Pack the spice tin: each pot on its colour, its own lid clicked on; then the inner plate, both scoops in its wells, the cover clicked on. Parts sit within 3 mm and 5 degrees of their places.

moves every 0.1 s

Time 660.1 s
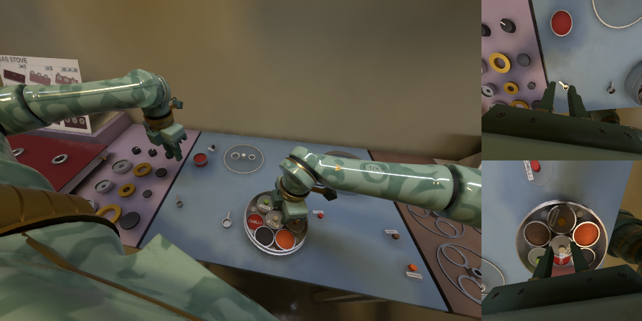C548 R535619304500600500510500400032e595545267 L449597341500600500587500451024e386540305

R552495494e537495474
R555500493
R556500493
R555500493
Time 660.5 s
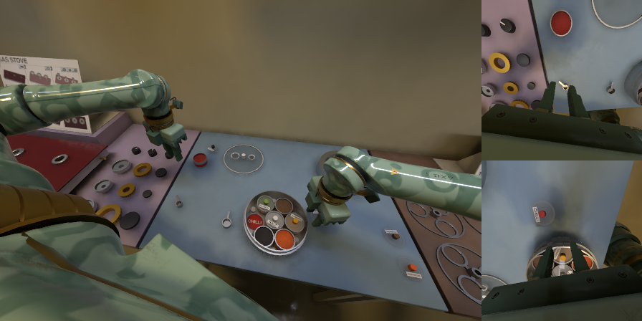C548 R554618302500600500510500400032e610543255 L449597341500600500587500451024e386540305

R555500494
R555500494
R555499494
R556500494
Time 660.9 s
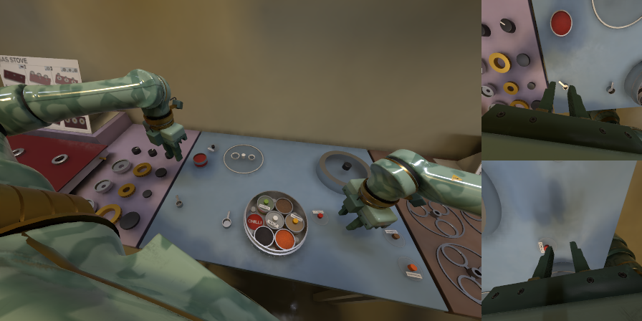C548 R581618299500600500510500400032e620541242 L449597341500600500587500451024e386540305

R555501493
R555502494
R555504494
R554509494
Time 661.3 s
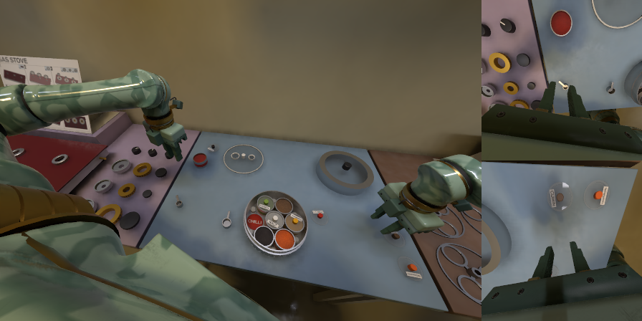C548 R605619297500600500510500400032e626540232 L449597341500600500587500451024e386540305

R552513494
R542518495
R530521497
R517519498
